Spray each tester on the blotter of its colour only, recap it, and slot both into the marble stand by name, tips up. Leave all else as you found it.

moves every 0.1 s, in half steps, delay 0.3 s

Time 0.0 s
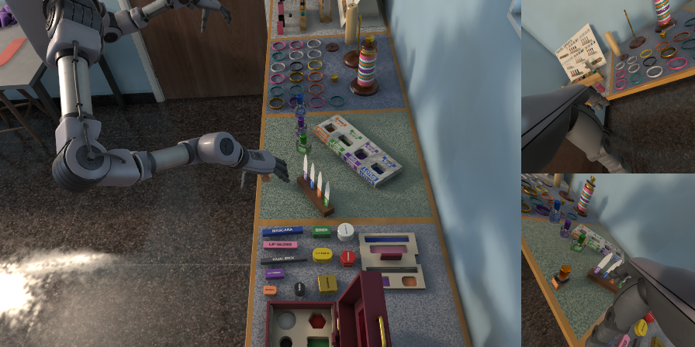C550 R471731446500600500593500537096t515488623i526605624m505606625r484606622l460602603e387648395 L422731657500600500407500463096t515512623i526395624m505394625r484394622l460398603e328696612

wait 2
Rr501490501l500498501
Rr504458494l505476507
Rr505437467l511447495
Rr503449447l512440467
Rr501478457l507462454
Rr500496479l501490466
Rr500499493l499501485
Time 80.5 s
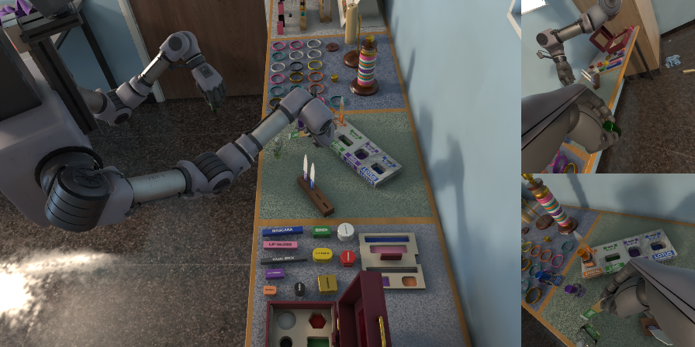C550 R507734493446566552582556514000t515542624i521553625m505553625r488542556l472539552e441698424 L426734535505600495438508578014t515468624i522440625m505440625r489445622l470444610e347718521

B515493443
B518491433
B519491428
B519491428
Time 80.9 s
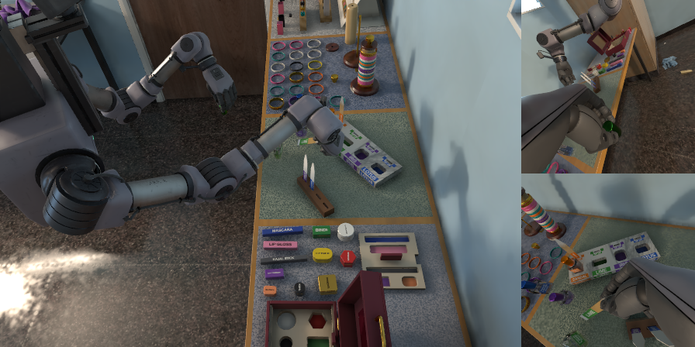C550 R518734477452566557583555505000t515542624i521553625m505553625r488542556l472539552e445698416 L442734528505600494447508584014t515468624i522440625m505440625r489445622l470444610e362718522

B517492434
B515493443
B511495458
B506497476
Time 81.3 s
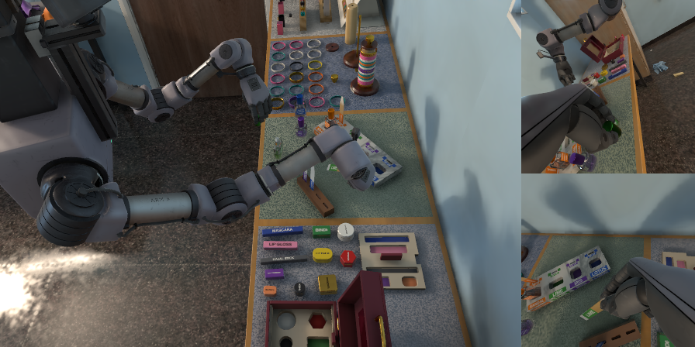C550 R536734444464566566582556489000t515542624i521553625m505553625r488542556l472539552e452698398 L471734509503600493464508593014t515468624i522440625m505440625r489445622l470444610e391718519

hold
hold
hold
hold
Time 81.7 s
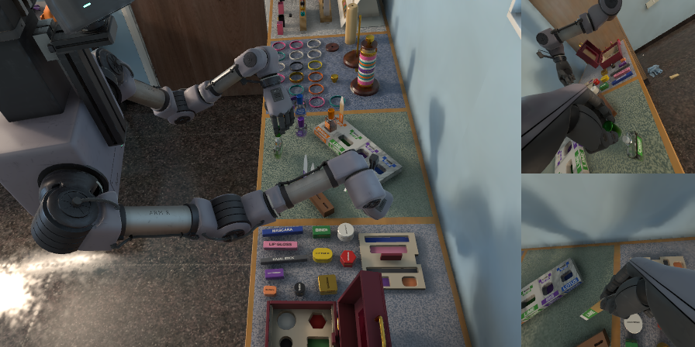C550 R541734428470566568581556482000t515542624i521553625m505553625r488542556l472539552e453698391 L482734499503600493472508596014t515468624i522440625m505440625r489445622l470444610e403718516

hold
hold
hold
L498512504
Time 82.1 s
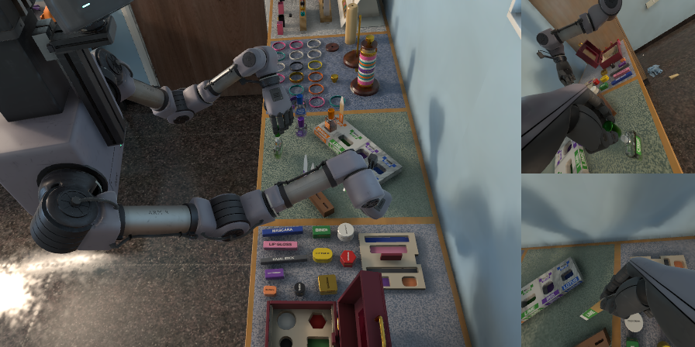C550 R540734429470566568581556482000t515542624i521553625m505553625r488542556l472539552e453698391 L481734499503600493472508596014t515468624i522440625m505440625r489445622l470444610e402718516

L497522508500498500500
L497522508
L498514504
hold
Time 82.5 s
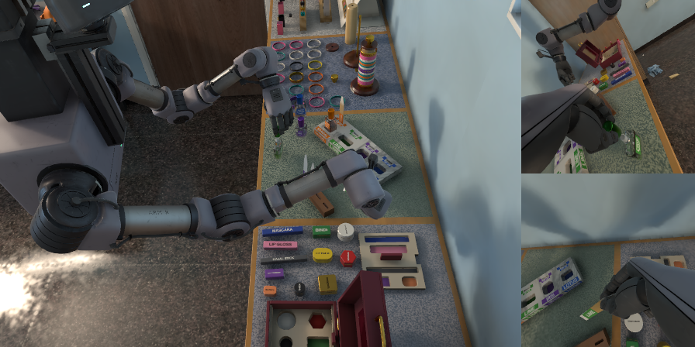C550 R540734429470566568581556482000t515542624i521553625m505553625r488542556l472539552e453698391 L481736500503600493472508596014t515468624i522440625m505440625r489445622l470444610e401718516

hold
hold
L498504500
L498510500
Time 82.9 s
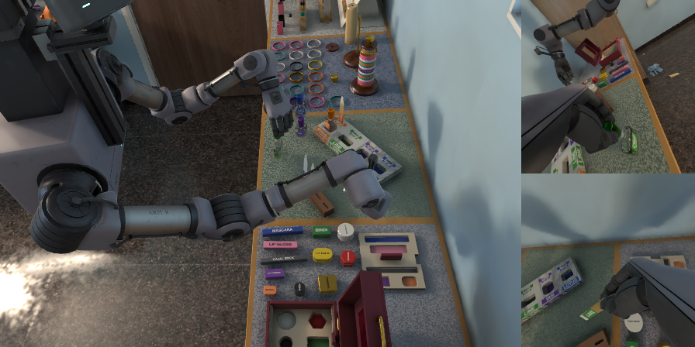C550 R540734429470566568581556482000t515542624i521553625m505553625r488542556l472539552e453698391 L481738501503600493471508595014t515468624i522440625m505440625r489445622l470444610e401718516

L500520500t504477492i499513495
L500528500t503483495i499510497m500509497
L500530498t501494499i500503499m500503499
L500528500t499500500i500499500m500499500
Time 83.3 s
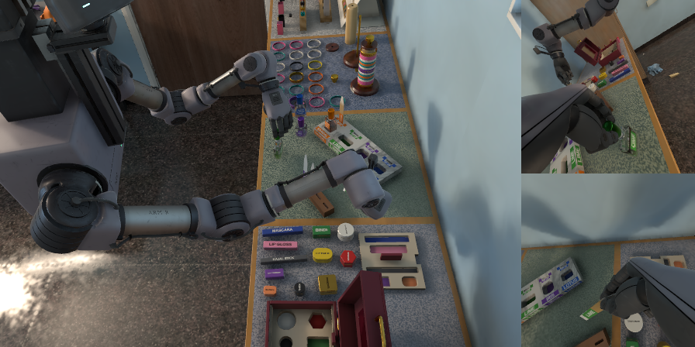C550 R540734429470566568581556482000t515542624i521553625m505553625r488542556l472539552e453698391 L481740501503600493471508595014t515468624i522440625m505440625r489445622l470444610e400719516

L500520500t499500500r500499500l500499500
L500510500t500500499i500499500m500499500r500498500l500498500
Li500499500m500499500
L500500500t500503500i500497500m500497500r500496500l499496500
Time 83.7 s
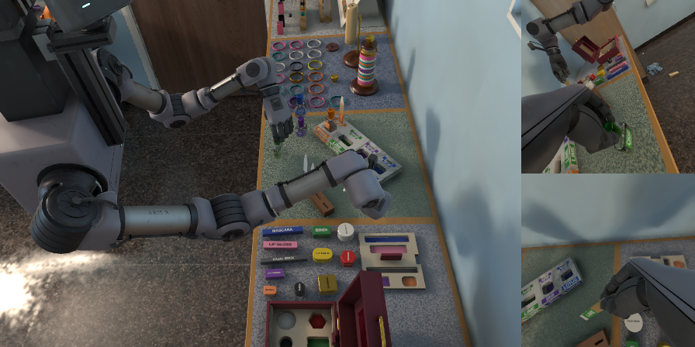C550 R540734429470566568581556482000t515542624i521553625m505553625r488542556l472539552e453698391 L481745501503600493471508595017t515470625i522439625m505438626r489445622l470444610e400720514

L500496500t500506500i501493500m500493500r499492500l499493500
L500490500t500507500i501492500m500492499r499489500l498492500
L500478500i501495500m500495500r499489500l498492500
L500468502t500502500m500498500l498492500
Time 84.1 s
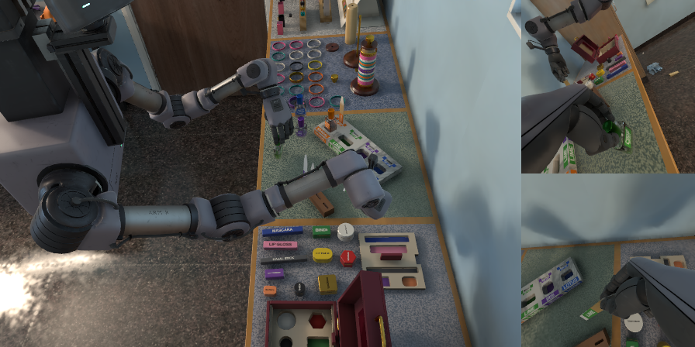C550 R540734429470566568581556482000t515542624i521553625m505553625r488542556l472539552e453698391 L481746501503600493471508595021t515472624i522436625m505436626r488442622l469440610e399720513

L501472508498500500500
L501484518496500500500t500499500
L502494526492500499500
L504500532490500499500
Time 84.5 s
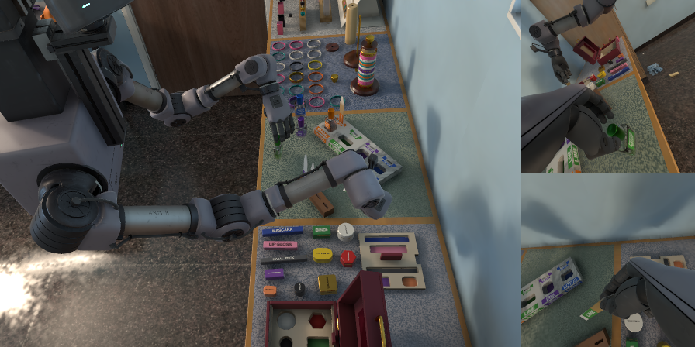C550 R540734429470566568581556482000t515542624i521553625m505553625r488542556l472539552e453698391 L481741501503600493471508595033t515478624i523430625m505429625r487430622l467429610e400719516

L502506526492500499500
Rm500493497r500501499l500501499 L501512512
L496518502500500502500
L494520500502500504500
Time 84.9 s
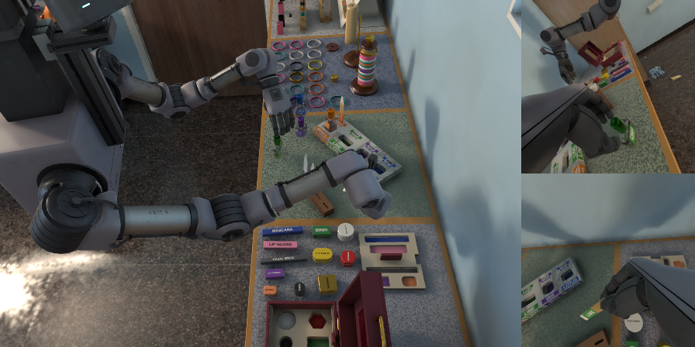C550 R540734429470566568581556482000t515542624i521553625m505553625r488542556l472539552e453698391 L481740506504599487471514595032t515477624i523430625m505429625r487429622l467428610e399715521

L492520503
L490524503504498504500
hold
hold
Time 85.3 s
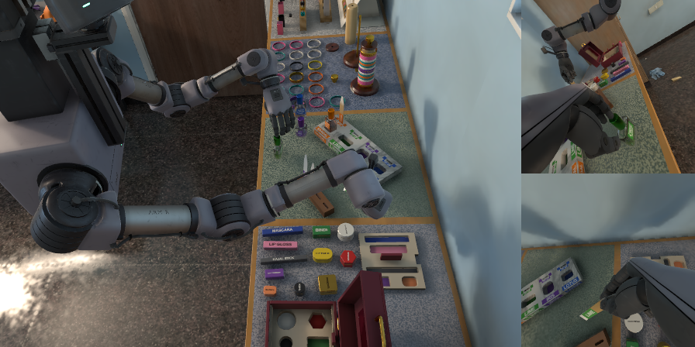C550 R541734429470566568581555482000t515542624i521553625m505553625r488543555l472540551e453698391 L481742507503599486472514595033t515477624i523428625m505429625r487429622l467428610e399715521

Li500503501
Li500504501
hold
L496514498504500500500i500505500
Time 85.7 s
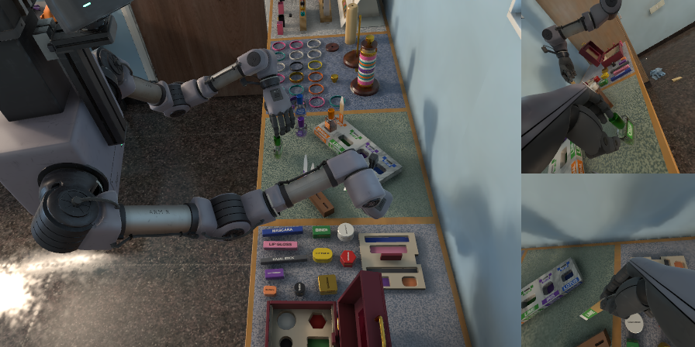C550 R541734429470566568581555482000t515542624i521553625m505553625r488543555l472540551e453698391 L481742507503599486471514595033t515477624i523427625m505429625r487429622l467428610e399715522

L498504496502502498500
L500496496
L502490494i500503500
L503490482506500500500i500501500
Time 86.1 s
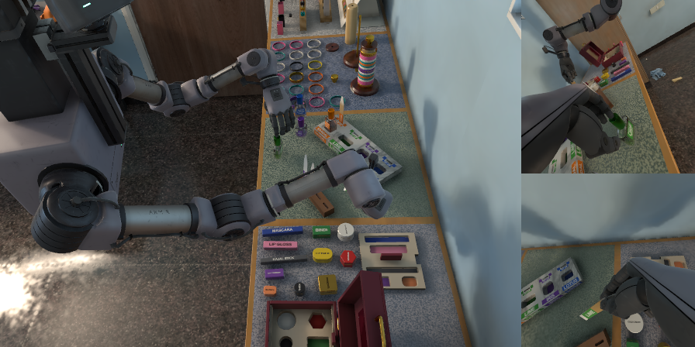C550 R540734429470566568581556482000t515542624i521553625m505553625r488543555l472540551e453698391 L481742507503599486471515595032t515477624i523430626m505429625r487429622l467428610e399715522

L502494470508500501500i500498500
L500502468508500501500
L500504474506500502500i500498500
L499516486i500499500
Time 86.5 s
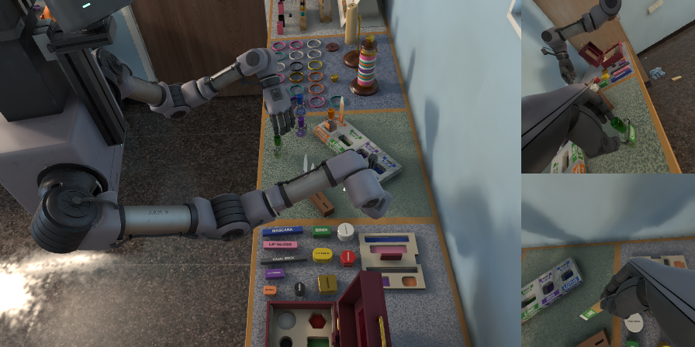C550 R540734429470566568581556482000t515542624i521553625m505553625r488543555l472540551e453698391 L481740504503599489471512595031t515477624i522432626m505429625r487429622l467428610e400717519

Rt501513495 L500526496t500498500i500502500m500502500r500502500l500501500
L498530500t500495500i499506500m500505500r500506500l501504500
L500522500m500505500
L500514500t500496500i499506500m500505500r501506500l501505500
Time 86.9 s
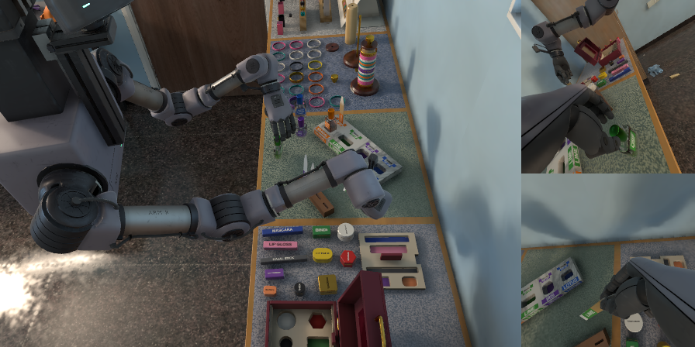C550 R540734429470567568581556482000t515542624i521553625m505553625r488543555l472540551e453698391 L481743500502600491471509595031t515476624i522430626m505430625r487430622l467428610e400720514

Lt500496500i499506500m500505500r501506500l501506500
L500500500t500496500i499506500m500505500r501506500l501506499
Lt500501500m500505500r501506500l501507499
Li500501499m500505500r501506500l501506500
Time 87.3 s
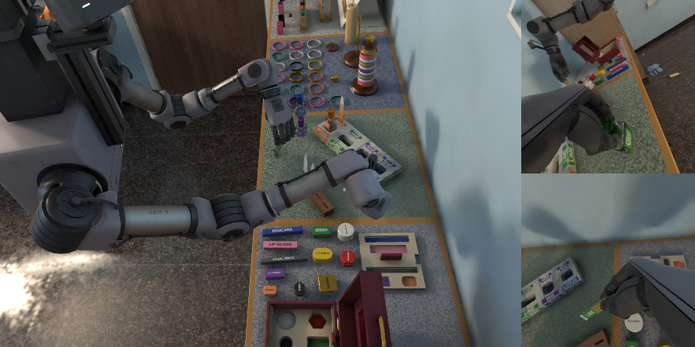C550 R540734429470566568581556482000t515542624i521553625m505553625r488543555l472540551e453698391 L481746500502600491471509595021t515472624i522437626m505435625r488436622l468433610e400720513

Lm500506500r501506500
Lt500497499i500503499m500500499l501504500
Lt501487497i499508498m500501498l501504500
Lt502480495i499511497m500503498
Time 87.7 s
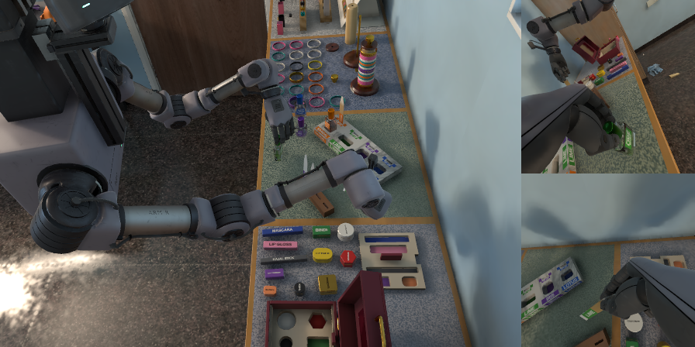C550 R540734429470566568581556482000t515542624i521553625m505553625r488543555l472540551e453698391 L481746500503600491471509595018t515473625i522440625m505442626r489445622l470442610e400720513

Lt502481495m500505498
Lt502483495i499512496
L502498500m500506497
R504496498496496496500 L512490501500496500500
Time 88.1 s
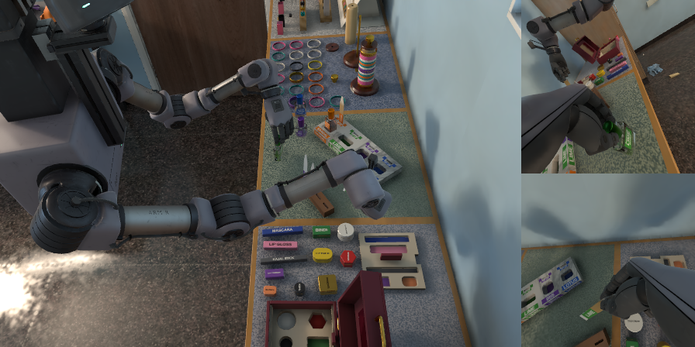C550 R540734429470566568581556482000t515542624i521553625m505553625r488543555l472540551e453698391 L481746500502600491471509595014t515469624i522440626m505440626r489447622l470446610e400720513

R510488495491492491500 L528476502500488500500
R521474490480482479500 L565456505500474500500
R531462486470472468500 L599446509500460500500
R539452483461466461500 L625454511502450500500t502481494i499513496m500506498
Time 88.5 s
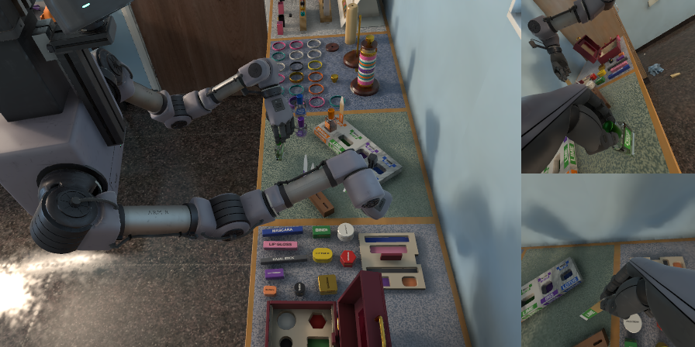C550 R541733429470569566583553482000t515542624i521553625m505553625r488543555l472540551e454697391 L483744501503600491468509594014t515470624i522441626m505441625r489447622l470446610e402720513

R539452481457464457500 L631474513502446498500t503479493i499514495m500507498
R537454479457464457500 L629488511502446498500t503477492i499516494m500507497
R533456482459464457500 L627494511502446498500
R535456481459464459500 L627494511502448498500
